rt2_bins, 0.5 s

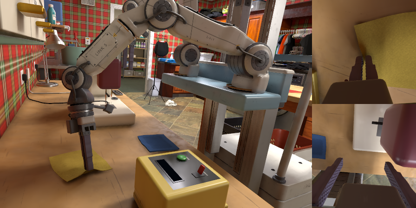R 560 -238 275, 0 0 -100, 0 -100 0, 80. L 777 142 23, -9 30 -95, 25 -92 -31, 5. Camera 841 669 344, -43 -87 -24, -90 42 8

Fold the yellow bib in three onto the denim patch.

0 128 128 128 128 128 128 0 135 102 142 139 130 128 255
